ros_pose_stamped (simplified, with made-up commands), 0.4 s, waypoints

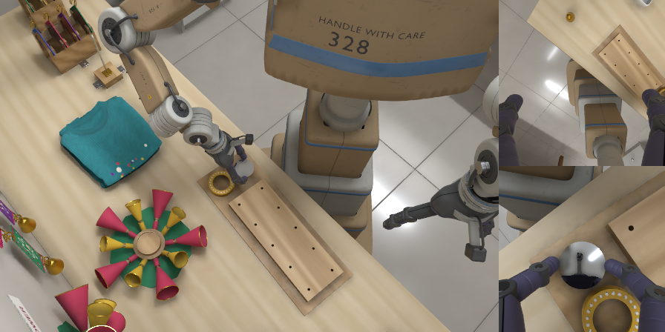R 136 -246 35, -5 43 -90, 99 12 0, 48, tips 0 -32 146, 0 32 146. L 399 91 426, 0 0 -100, 0 -100 0, 126, tips 0 75 146, 0 -74 147. Base. Camera 658 -201 1130, -43 -2 -90, -9 100 2
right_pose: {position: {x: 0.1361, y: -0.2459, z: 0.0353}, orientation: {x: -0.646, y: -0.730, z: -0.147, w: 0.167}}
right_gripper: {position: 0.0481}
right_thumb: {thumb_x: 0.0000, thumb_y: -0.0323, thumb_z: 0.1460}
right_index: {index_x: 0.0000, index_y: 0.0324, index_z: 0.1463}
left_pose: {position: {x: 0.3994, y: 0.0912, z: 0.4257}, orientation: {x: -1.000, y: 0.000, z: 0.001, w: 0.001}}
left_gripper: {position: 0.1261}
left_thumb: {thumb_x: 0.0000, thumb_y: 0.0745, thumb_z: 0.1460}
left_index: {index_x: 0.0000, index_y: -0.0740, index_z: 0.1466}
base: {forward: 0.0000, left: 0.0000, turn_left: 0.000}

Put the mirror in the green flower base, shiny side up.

right_pose: {position: {x: 0.1364, y: -0.2460, z: 0.0581}, orientation: {x: -0.646, y: -0.730, z: -0.147, w: 0.167}}
right_gripper: {position: 0.0332}
right_thumb: {thumb_x: 0.0000, thumb_y: -0.0277, thumb_z: 0.1452}
right_index: {index_x: 0.0000, index_y: 0.0253, index_z: 0.1454}
left_pose: {position: {x: 0.3995, y: 0.0913, z: 0.4257}, orientation: {x: -1.000, y: 0.000, z: 0.000, w: 0.000}}
